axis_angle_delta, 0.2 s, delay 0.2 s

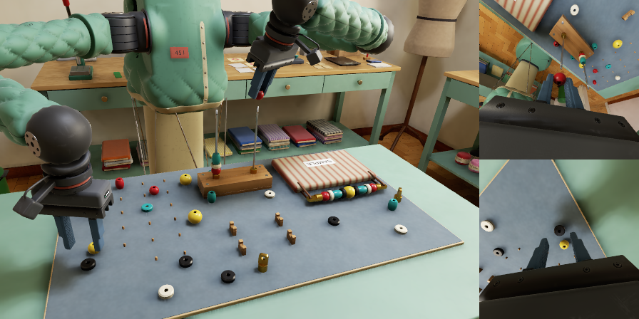R 872 -443 68, 0 0 -100, -48 -88 0, 42. L 729 -30 260, -32 -14 -94, 39 -92 1, 23. Camera 1409 -410 500, -79 39 -48, 43 90 4

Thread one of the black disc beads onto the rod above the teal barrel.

right position: 0.0 -0.1 -1.2
left position: 0.0 0.0 -0.7; rotation: 0.14 0.65 -0.74 0.2; gripper: 1.9
